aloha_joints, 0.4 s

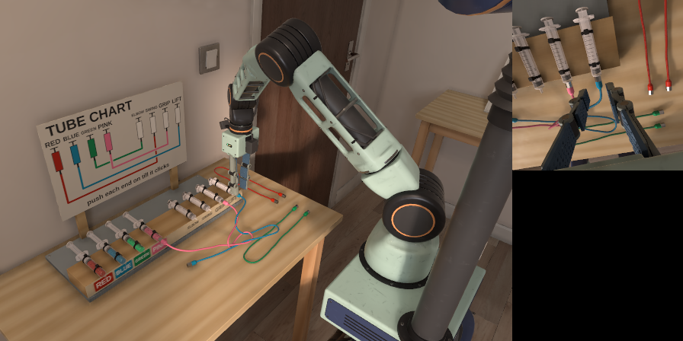R joints -20 45 -42 98 37 52 -40, 536 -83 102, -1 1 -100, 5 -100 -1, 32. Torso joints 365. Base. Camera -119 660 781, 53 -66 -53, -76 -64 4
[-0.353, 0.778, -0.727, 1.713, 0.644, 0.913, -0.693, 0.23, 0.365, 0.000, 0.000, 0.000]

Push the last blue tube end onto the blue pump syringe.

[-0.535, 0.621, -0.680, 1.863, 0.518, 0.855, -0.884, 0.23, 0.365, 0.000, 0.000, 0.000]
